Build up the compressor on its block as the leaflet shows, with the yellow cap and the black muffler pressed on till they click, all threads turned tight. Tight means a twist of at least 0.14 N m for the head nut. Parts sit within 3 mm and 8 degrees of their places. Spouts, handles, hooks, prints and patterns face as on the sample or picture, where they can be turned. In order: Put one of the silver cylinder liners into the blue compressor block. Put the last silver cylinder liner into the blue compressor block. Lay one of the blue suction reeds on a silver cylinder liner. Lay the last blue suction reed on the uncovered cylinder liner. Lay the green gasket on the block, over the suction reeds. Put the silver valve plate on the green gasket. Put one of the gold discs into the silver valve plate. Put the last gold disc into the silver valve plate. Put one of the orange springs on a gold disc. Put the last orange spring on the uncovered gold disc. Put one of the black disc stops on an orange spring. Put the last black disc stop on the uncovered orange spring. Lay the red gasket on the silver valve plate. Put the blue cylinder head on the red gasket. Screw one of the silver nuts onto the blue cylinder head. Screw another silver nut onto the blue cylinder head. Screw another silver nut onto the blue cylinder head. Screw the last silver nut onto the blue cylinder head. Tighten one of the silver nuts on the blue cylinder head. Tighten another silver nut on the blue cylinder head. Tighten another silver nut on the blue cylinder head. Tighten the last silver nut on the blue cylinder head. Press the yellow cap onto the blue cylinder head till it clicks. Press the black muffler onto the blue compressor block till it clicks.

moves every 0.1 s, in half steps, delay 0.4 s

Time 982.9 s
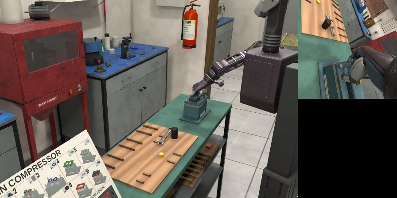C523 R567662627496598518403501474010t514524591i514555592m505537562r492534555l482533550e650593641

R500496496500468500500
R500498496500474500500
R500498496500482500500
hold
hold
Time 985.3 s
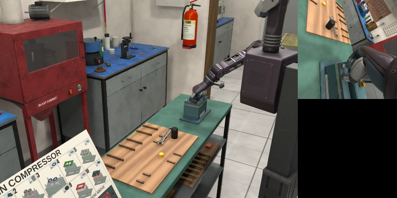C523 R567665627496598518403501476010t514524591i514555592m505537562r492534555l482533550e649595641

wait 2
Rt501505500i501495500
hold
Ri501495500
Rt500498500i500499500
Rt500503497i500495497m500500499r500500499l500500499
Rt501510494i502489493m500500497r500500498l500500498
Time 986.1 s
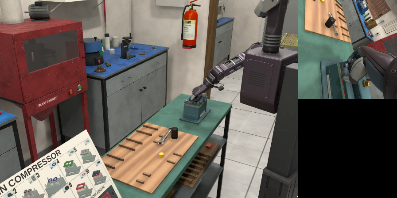C523 R567667627496598518403501477006t514526591i515553592m505537562r492534555l482533550e649596641

Rt502517491i503485490l501500498
Rm500500497r500500498l501500498
R500498496500508500500t502517491i503484490m500500497r500500498l501501498
R500500496500520500500r500500498
R500500496500528500500t502517490m500500497r500500498l500500498
R500500498500532500500r500500498l500500498
R500500498500532500500
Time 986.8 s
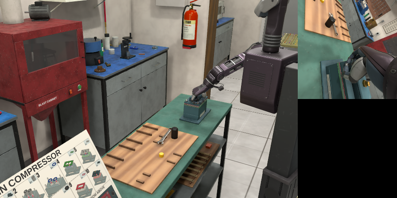C523 R567668627497598518403501477003t515528590i516549591m505537559r492534553l482533548e649597641

R500500498500534500500m500500498r500500498l500500498
R500500498500534500500e490512499
R500500500500534500500
R500500500500526500500t506516490i503485490m500501498r500501499l500501499
Ri502485491
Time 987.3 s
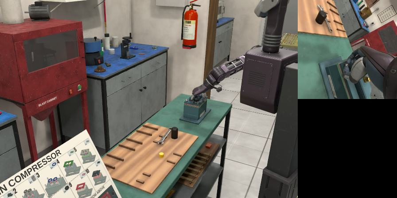C523 R567667627501598518400501502002t513528590i516549591m505537555r492534550l482533545e649602640

Rt507516491
Ri503486492r500501499l500501499
hold
Rt505512494i502489494
Rt500504498i501496498
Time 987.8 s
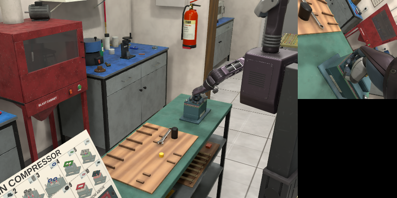C523 R567667627505598518402501522003t511528591i516549591m505538553r492534548l482534543e647604640

Rt498499500i500501500r500499501l500499501
Rt498496500i497503500
Rt499494501i499505500
Rt499496500
Rt501498500i499503500m500499503r500500502l500500501
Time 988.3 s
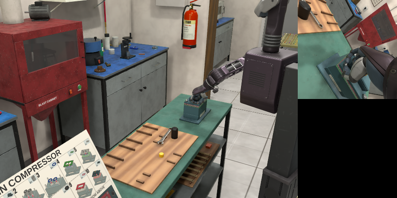C523 R567667627505598517403501522003t513528590i519549592m505538552r492535547l482535543e647604640

Ri499502500
Rt501500500
Rl501500501
Rm500500502r500500501l501499502
Rl500500501
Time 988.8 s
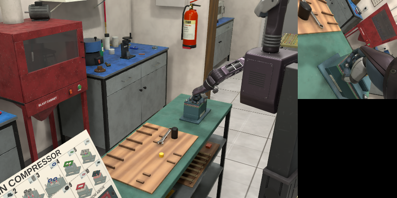C523 R567668627505598517402501522010t512523591i516554592m505537554r492534549l481534544e647604640

Rm500500501r500500501l500500501
hold
R500498498500488500500
R500500496500466500500
R500500498500450500500t501500500m500500501r500500501
R500500498500444500500t501501500i499500500m500500503r500500502l500500501
R500498498500454500500
